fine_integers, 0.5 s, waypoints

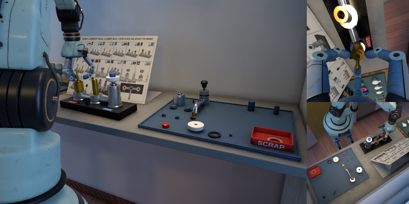R 360 281 111, 0 0 -100, -68 73 0, 39, tips 0 -28 132, 24 14 132, -23 13 133. Base. Camera -257 -404 308, 83 46 -32, 48 -88 -2
35988,28147,11146,11443,-29257,11,3926,0,-2834,13237,2397,1368,13245,-2344,1330,13271,0,0,0

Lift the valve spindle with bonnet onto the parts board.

35986,28145,11137,11442,-29255,12,2439,0,-2114,13241,1686,1006,13245,-1567,856,13274,-75,11,0
